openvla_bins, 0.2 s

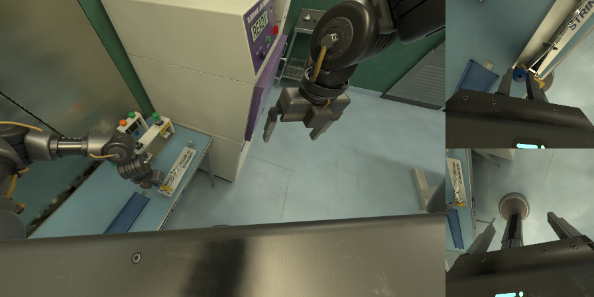R 168 -32 366, 0 55 83, 100 -5 3, 110. L -305 163 691, 0 49 87, 100 -1 0, 28. Camera 1624, 0 -55 -83

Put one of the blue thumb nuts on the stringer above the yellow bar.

128 128 128 128 128 128 255 128 128 128 128 128 128 99
